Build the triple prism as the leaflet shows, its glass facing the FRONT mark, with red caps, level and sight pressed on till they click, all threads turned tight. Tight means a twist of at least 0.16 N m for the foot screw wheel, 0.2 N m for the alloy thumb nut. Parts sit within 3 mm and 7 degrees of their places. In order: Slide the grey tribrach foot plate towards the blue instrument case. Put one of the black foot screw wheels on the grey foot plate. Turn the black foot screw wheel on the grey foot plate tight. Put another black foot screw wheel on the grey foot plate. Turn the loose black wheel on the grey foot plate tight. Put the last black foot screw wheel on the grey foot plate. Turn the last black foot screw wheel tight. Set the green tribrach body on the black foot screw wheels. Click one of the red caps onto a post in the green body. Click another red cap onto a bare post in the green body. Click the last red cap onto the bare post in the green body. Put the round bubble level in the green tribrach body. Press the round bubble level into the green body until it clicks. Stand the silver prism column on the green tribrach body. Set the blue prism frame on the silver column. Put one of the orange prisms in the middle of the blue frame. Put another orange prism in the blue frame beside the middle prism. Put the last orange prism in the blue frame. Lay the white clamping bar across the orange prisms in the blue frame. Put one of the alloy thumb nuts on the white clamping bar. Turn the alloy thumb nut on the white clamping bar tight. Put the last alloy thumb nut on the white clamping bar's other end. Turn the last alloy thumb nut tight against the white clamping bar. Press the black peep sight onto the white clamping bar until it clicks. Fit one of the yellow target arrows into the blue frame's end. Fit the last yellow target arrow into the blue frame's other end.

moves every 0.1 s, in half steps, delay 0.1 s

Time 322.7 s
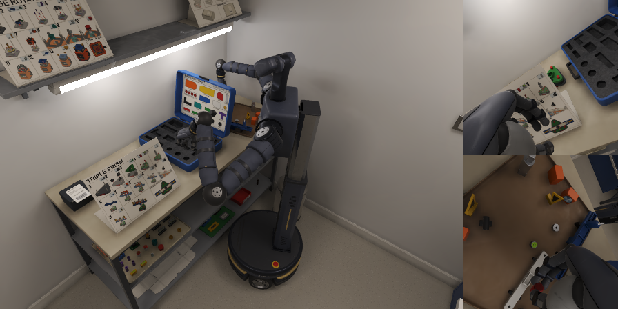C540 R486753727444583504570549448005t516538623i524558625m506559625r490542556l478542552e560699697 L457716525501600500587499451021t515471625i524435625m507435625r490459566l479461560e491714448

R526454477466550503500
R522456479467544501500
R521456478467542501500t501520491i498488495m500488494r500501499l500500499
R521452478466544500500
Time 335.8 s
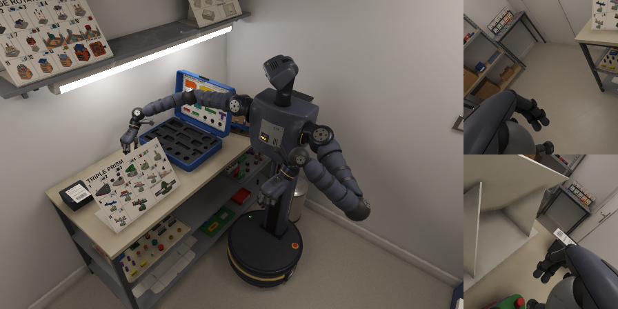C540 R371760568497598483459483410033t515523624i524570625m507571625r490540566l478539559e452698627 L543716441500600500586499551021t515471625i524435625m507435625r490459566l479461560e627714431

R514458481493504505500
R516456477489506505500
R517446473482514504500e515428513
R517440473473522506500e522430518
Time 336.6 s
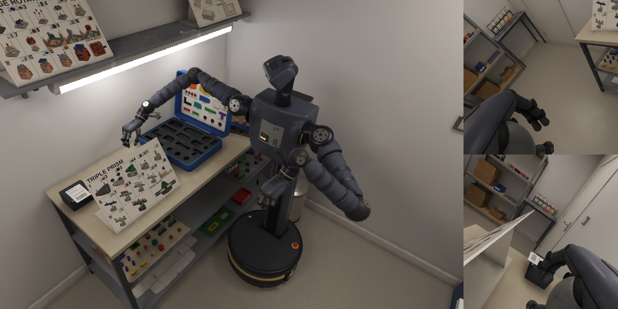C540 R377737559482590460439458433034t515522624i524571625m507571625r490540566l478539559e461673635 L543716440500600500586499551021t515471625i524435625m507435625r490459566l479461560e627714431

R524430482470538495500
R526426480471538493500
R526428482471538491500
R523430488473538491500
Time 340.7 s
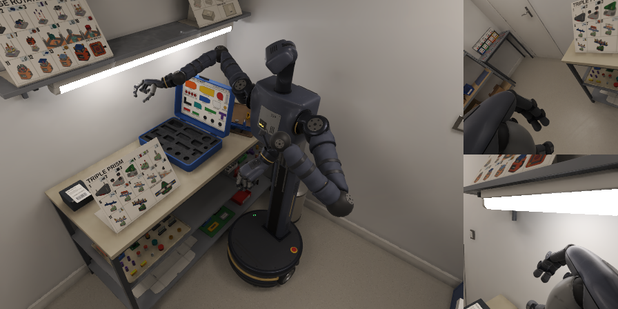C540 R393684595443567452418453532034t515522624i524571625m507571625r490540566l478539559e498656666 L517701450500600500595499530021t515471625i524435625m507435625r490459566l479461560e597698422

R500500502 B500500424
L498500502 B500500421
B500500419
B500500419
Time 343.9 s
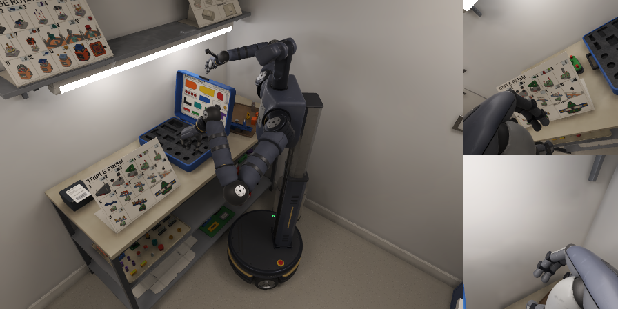C540 R470710722454588512500487599034t515522624i524571625m507571625r490540566l478539559e571657692 L465701505501600500594499467021t515471625i524435625m507435625r490459566l479461560e511698435

R539584512473530479500
R540584509473530479500
R541582510473530479500
R545582512475534480500
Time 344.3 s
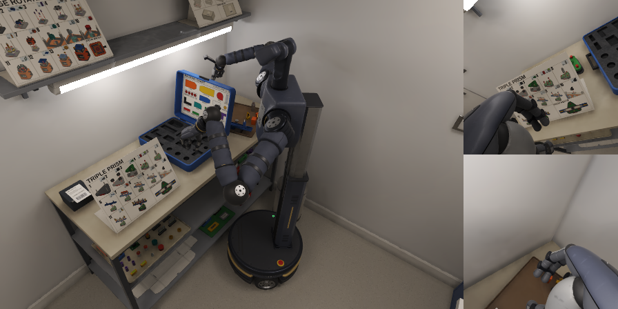C540 R478726724469595503519503598034t515522624i524571625m507571625r490540566l478539559e567659693 L465701505501600500594499467021t515471625i524435625m507435625r490459566l479461560e511698435

R548582512475538480500
R548580512475540480500
R547574510479540481500
R540566503485536484500
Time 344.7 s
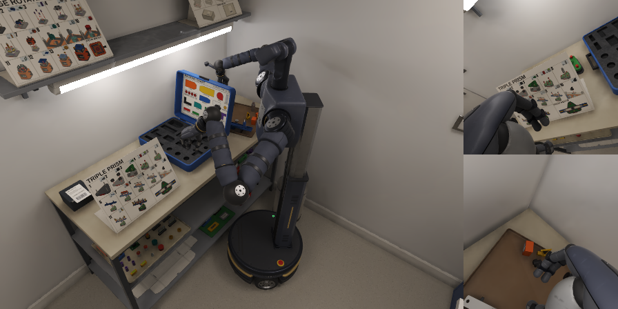C540 R489746726483598491550517585034t515522624i524571625m507571625r490540566l478539559e560666695 L465701505501600500594499467021t515471625i524435625m507435625r490459566l479461560e511698435

R531556497489532486500
R526548495493526487500
R520544492494522489500
R517544489497522489500
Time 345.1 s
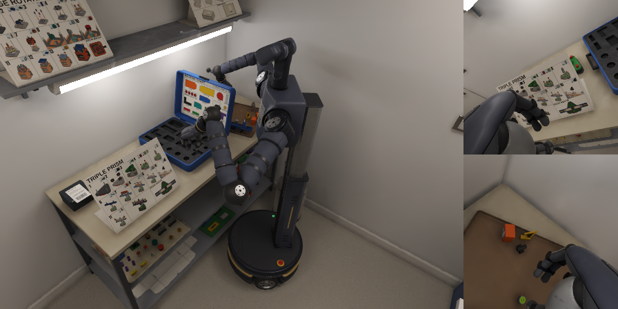C540 R495757725490599487568517572034t515522624i524571625m507571625r490540566l478539559e554672696 L465701505501600500594499467021t515471625i524435625m507435625r490459566l479461560e511698435

R516550485499522487500
R514556480502522487500
R514560478504524487500
R512564477509526486500
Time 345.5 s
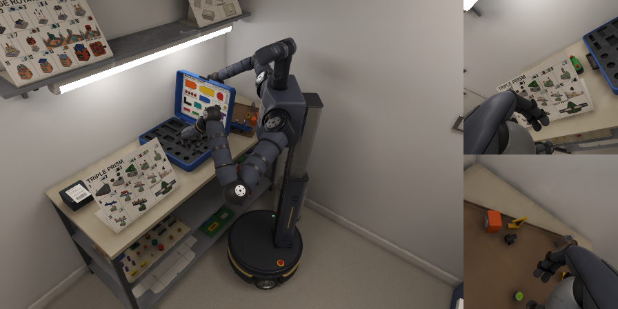C540 R499769721497599489580509559034t515522624i524571625m507571625r490540566l478539559e548680695 L465701505501600500594499467021t515471625i524435625m507435625r490459566l479461560e511698435

R510564479514526486500
R506556483517522489500
R502546490518518493500
R501526496513510496500
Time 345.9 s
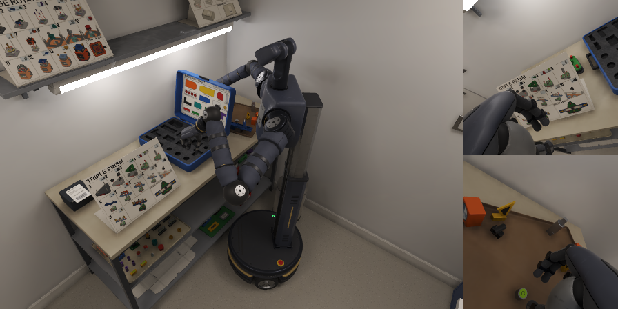C540 R500781718504600500589497545034t515522624i524571625m507571625r490540566l478539559e541690693 L465701505501600500594499467021t515471625i524435625m507435625r490459566l479461560e511698435

R501508499
hold
hold
hold
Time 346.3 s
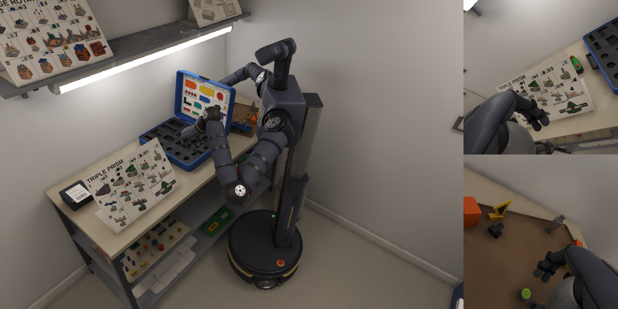C540 R501782718505600502590495544034t515522624i524571625m507571625r490540566l478539559e540691692 L465701505501600500594499467021t515471625i524435625m507435625r490459566l479461560e511698435

hold
R500500503
hold
hold
hold
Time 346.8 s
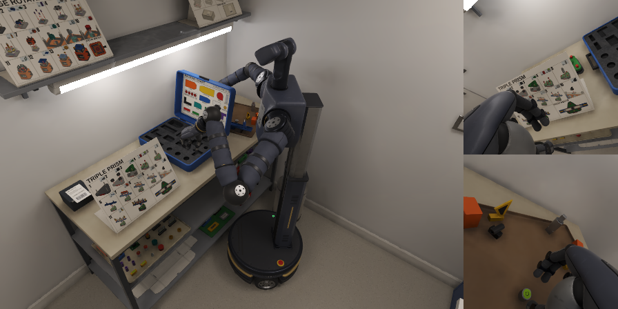C540 R501782719505600502590495544034t515522624i524571625m507571625r490540566l478539559e540691692 L465701505501600500594499467021t515471625i524435625m507435625r490459566l479461560e511698435

R503520497
R503540497500502500500t500502500i500498500m500498500
R504548499t500506500i499498500m500497500
R501544501t500502500i500498500
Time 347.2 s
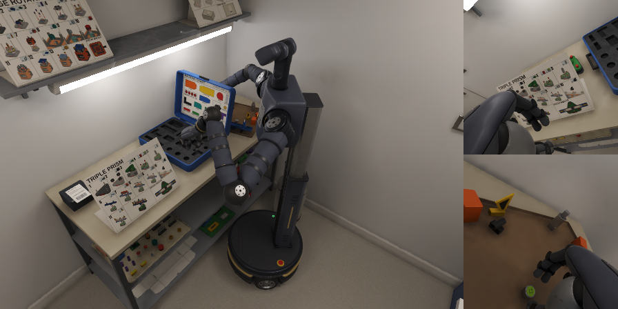C540 R501789718505600502590495543030t515524624i524569625m507570625r490540566l478539559e539695691 L465701505501600500594499467021t515471625i524435625m507435625r490459566l479461560e511698435

R500526500t500508500i500491500m500490500
R499508499t500509500i500489500m500489500
Rt500509501m500495500
Rt500502501m500496500
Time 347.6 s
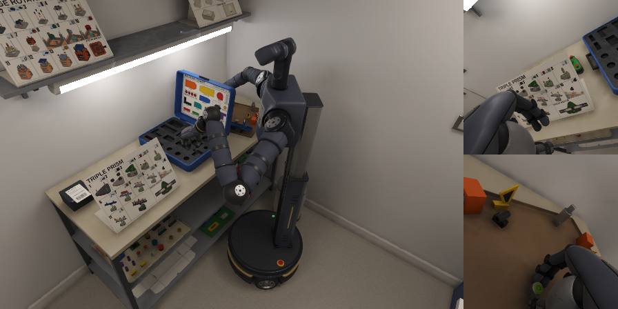C540 R501792718505600502590495543015t515531624i524561626m507561626r490540566l478539559e537698690 L465701505501600500594499467021t515471625i524435625m507435625r490459566l479461560e511698435

Rt501509497i499496498m499494497r500500499
Rt502521491i498490496m499488494r500500497l501500498
Rt503527488i498488495m499487493
R500498500r500500497l501501497
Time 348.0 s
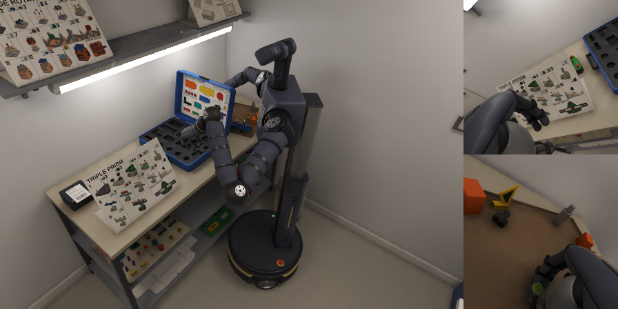C540 R501792718505600502590495543011t515533624i524560625m506559625r490540564l479539558e537698690 L465701505501600500594499467021t515471625i524435625m507435625r490459566l479461560e511698435

R501482501497500500500t503527488i498486495m499487494r500500497
R501460504493498501500t503527487i497486494l501500498
R503430511487494504500t503527488r500500497l500500498
R504404518483492506500t502525489l500500498
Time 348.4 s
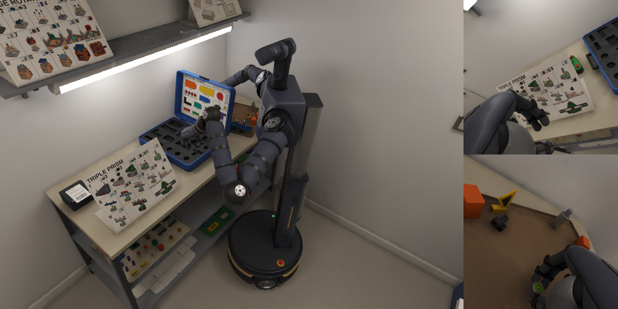C540 R501784719503600497589498545011t516534623i523561625m505559625r490540561l479540555e541692692 L465701505501600500594499467021t515471625i524435625m507435625r490459566l479461560e511698435

R505386523483488506500
R505382520484484507500r500501497l500501498
R501394513490484507500
R494408503494482508500t502524490i498486495m500488494l500501498
